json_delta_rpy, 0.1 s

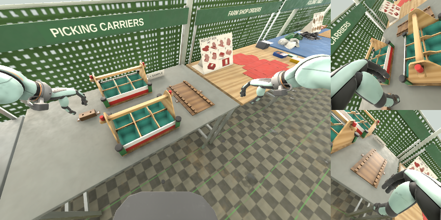R 499 -357 244, 0 0 -100, 94 34 0, 35, tips 13 16 104, 18 63 105, 4 63 106. L 447 349 241, 0 0 -100, -95 33 -1, 41, tips 12 -13 104, 18 -66 106, 3 -66 106. Base. Head 0 42. Camera 133 1 579, 66 0 -75, 0 -100 0

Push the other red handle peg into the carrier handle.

{"left": {"position": {"x": -1.5, "y": 4.0, "z": -0.3}, "rotation": {"roll": -0.1, "pitch": 0.1, "yaw": -0.2}}}
